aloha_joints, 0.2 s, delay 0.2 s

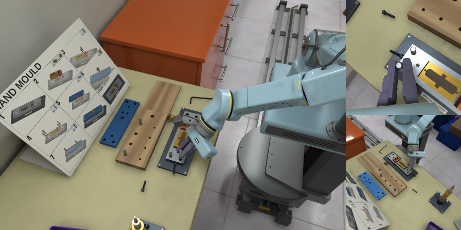R joints -96 56 -59 122 125 45 64, 408 441 810, 50 50 -71, 71 -71 0, 8. Torso joints 428. Camera 289 852 1520, 21 -58 -79, -95 -33 -1
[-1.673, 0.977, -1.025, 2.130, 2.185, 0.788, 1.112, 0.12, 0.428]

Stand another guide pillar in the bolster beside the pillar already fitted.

[-1.669, 1.005, -1.017, 2.128, 2.207, 0.807, 1.099, 0.00, 0.428]
